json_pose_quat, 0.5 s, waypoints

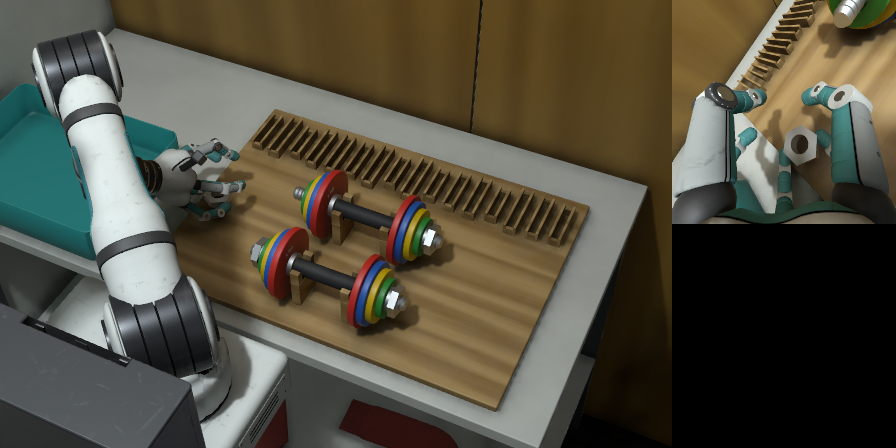R 598 284 70, 76 -42 -50, -44 24 -87, 84, tips 0 -45 147, 43 -14 147, 29 43 148, -30 43 147, -43 -14 147. Base. Camera -482 -537 1354, 60 33 -73, 45 -89 -3
{"arm": {"position": [0.598, 0.284, 0.070], "rotation": [0.252, -0.438, 0.747, -0.432], "gripper": 0.084, "thumb": [0.000, -0.045, 0.147], "index": [0.043, -0.014, 0.147], "middle": [0.029, 0.043, 0.148], "ring": [-0.030, 0.043, 0.147], "little": [-0.043, -0.014, 0.147]}, "base": [0.000, 0.000, 0.000]}

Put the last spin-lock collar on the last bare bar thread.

{"arm": {"position": [0.602, 0.267, 0.075], "rotation": [0.118, -0.588, 0.654, -0.460], "gripper": 0.065, "thumb": [0.000, -0.046, 0.147], "index": [0.044, -0.014, 0.147], "middle": [0.020, 0.035, 0.145], "ring": [-0.020, 0.035, 0.145]}}
